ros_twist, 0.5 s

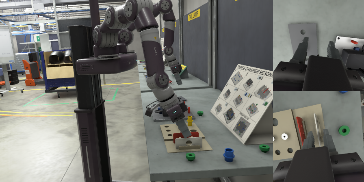R 437 -450 73, 42 10 -90, 21 -98 -1, 26. L 396 236 138, 28 4 -96, 16 -99 1, 50. Base. Camera 443 -1249 410, -22 95 -21, 98 21 -7

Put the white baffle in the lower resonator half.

right_twist: {linear: {x: 0.000, y: 0.001, z: 0.000}, angular: {x: 0.00, y: 0.00, z: 0.00}}
right_gripper: {position: 0.026}
left_twist: {linear: {x: 0.023, y: 0.047, z: -0.010}, angular: {x: 0.05, y: -0.24, z: 0.08}}
left_gripper: {position: 0.050}
cmd_vel: {linear: {x: 0.000, y: 0.000}, angular: {z: 0.000}}
